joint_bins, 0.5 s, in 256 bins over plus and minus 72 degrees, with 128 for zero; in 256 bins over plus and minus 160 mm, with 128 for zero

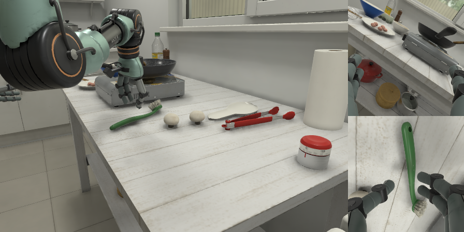R joints -3 7 109 12 -92 -60, 451 -249 884, 24 9 -97, 43 89 19, 34, tips 0 -26 146, 12 25 147, -12 25 147. L joints -11 17 72 140 -40 -15, 511 256 875, 88 -47 -7, -39 -81 44, 126, tips 0 75 145, 12 -74 147, -12 -74 147. Torso joints 823. Camera -236 -578 1093, 91 26 -33, 27 -96 -1

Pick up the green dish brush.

139 121 115 124 117 116 69 128 128 128 128 128 128 128 128 128 128 128 128 128 128 128 255 128 128 128 128 128 128 128 128 128 128
